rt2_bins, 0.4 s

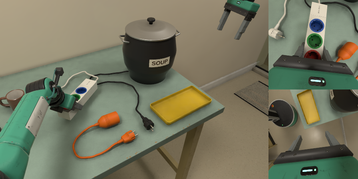R 607 -490 311, 4 25 -97, 98 -20 -1, 84. L 826 106 64, 34 -50 -80, -83 -55 -1, 55. Camera 172 277 655, 63 -46 -63, -58 -82 1

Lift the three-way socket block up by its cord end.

0 128 128 128 128 128 128 60 110 124 199 130 128 122 151
